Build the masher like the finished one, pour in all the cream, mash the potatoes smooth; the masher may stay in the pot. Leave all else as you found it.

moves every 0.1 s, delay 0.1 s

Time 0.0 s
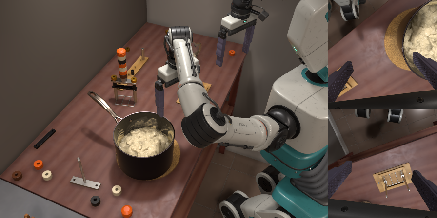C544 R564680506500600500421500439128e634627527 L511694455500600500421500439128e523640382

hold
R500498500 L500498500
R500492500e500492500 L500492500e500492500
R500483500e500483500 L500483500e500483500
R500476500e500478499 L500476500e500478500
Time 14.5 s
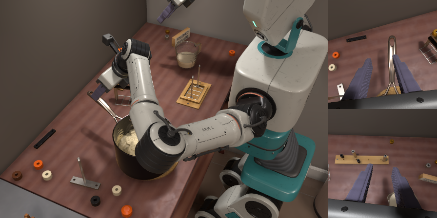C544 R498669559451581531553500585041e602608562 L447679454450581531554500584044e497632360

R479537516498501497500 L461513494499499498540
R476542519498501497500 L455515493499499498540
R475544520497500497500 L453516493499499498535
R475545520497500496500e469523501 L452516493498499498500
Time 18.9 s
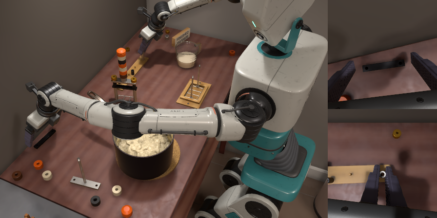C544 R474722578463590525555500583012e570640565 L389727454462590522550500587118e477654400

R503492498
R508483493
R515475484
R522472474
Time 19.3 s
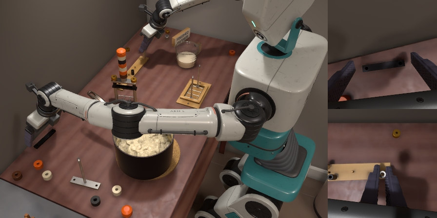C544 R476717576463589525555500583012e572637566 L388727454462590522550500587118e477654400

R527475466
R529481459
R529485456
R529485456
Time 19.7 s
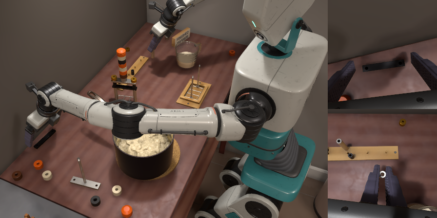C544 R488707560462589525555500583012e580627566 L389727454462590522550500587118e477654400

R529484456e510477491
R530484456e509477489
R530484456e507479488
R529485456e505481487
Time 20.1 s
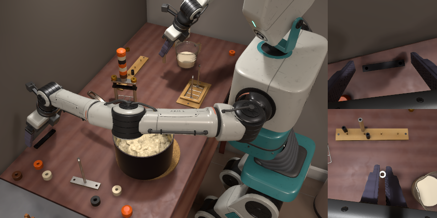C544 R499701544462589525555500583012e585617563 L389727454462590522550500587118e477654400

R529485456e504481485
R529485456e503481484
R528485458499500499500e503482483
R525486462
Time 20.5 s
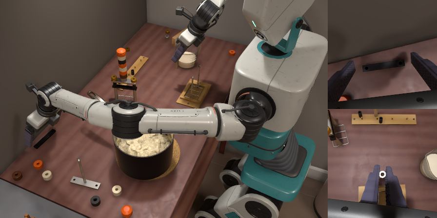C544 R511694525462589525556500583012e588608557 L389727454462590522550500587118e477654400

R519490471
R513494480
R507497490
hold
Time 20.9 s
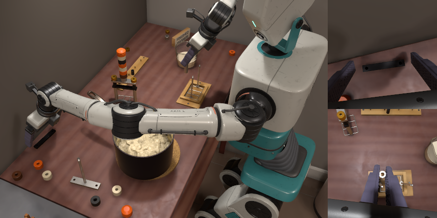C544 R520690511463590524555500583012e588603551 L389727454462590522550500587118e477654400

hold
hold
R507502498
R514503497
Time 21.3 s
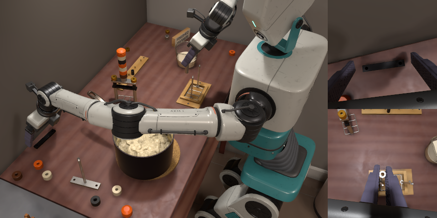C544 R521690511463590524556500583012e588603550 L388727454462590522550500587118e477654400

R515504497
R512506497
R506508498
R502509499
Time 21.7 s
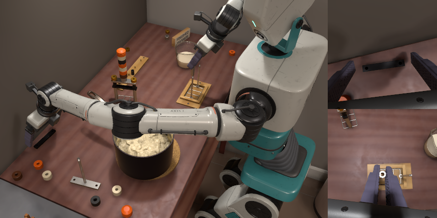C544 R526692510463590524555500583012e590602551 L389727454462590522550500587118e477654400

R500515500
R500521500e489502495
R500531500
R500539500
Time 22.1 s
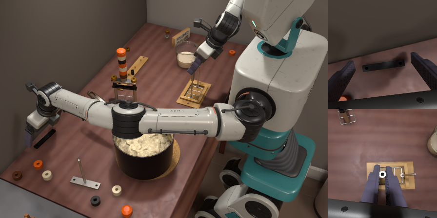C544 R527700510463590524556500583012e587603550 L388727454462590522550500587118e477654400

R500542500
R500540500
R501531499e479512492
R500520499500500500512
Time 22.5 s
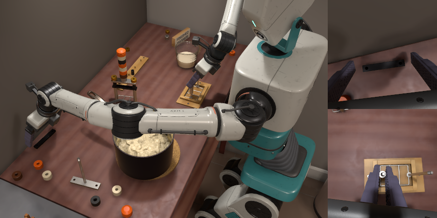C544 R527717510464590524556500583012e576608547 L388727454462590522550500587118e477654400

R500509500
hold
hold
hold
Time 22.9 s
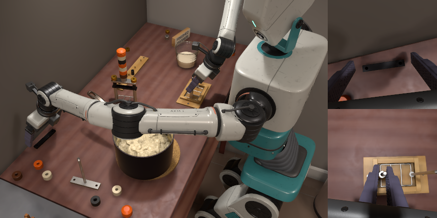C544 R527721510463590524556500583024e572610545 L389727454462590522550500587118e477654400

hold
R500500500
hold
hold
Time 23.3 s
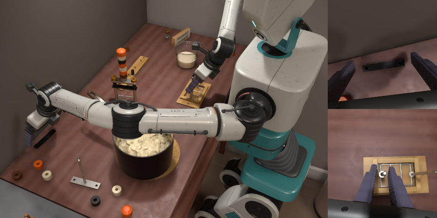C544 R527721510463590524556500583024e572611546 L389727454462590522550500587118e477654400

R492499505
R481498510501500501500
R469496517
R459494522501500502508e500505506
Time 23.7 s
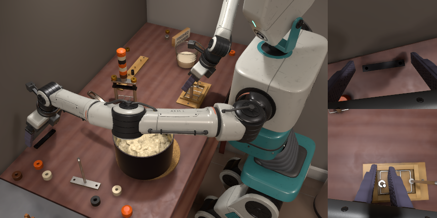C544 R521720513463589525555500583024e572611547 L389727454462590522550500587118e477654400

R453493525501500503500e498506504
R451493526502500503500e495509504
R450493527502500503500e492511503
R450493527502500503500e490512502
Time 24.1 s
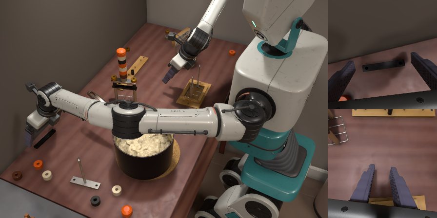C544 R501717524460588527556500583032e571615549 L389727454462590522550500587118e477654400

R450493526502500503500e489514501
R450493526502500503500e487515498
R450492526502500503500
R451492526502500503500
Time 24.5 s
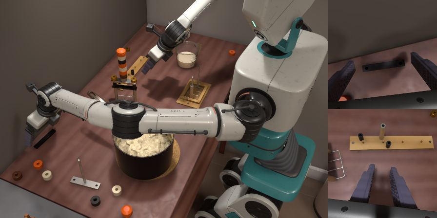C544 R479714536458586529556500583032e566621549 L388727454462590522550500587118e477654400

R453493525501500503500
R456494523501500503500
R466495517501499503500
R477496510
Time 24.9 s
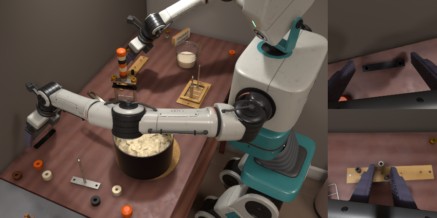C544 R460712546455584531556500583032e559630547 L388727454462590522550500587118e477654400

R488498505501500502500
hold
R500500500
hold
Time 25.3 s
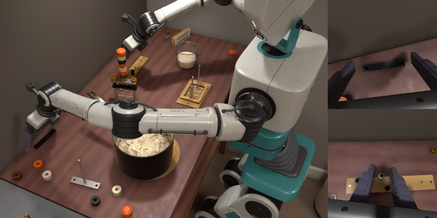C544 R455711548454583531556500583032e556634546 L388727454462590522550500587118e477654400

R500501500
R500506500
R500512500
R499518499
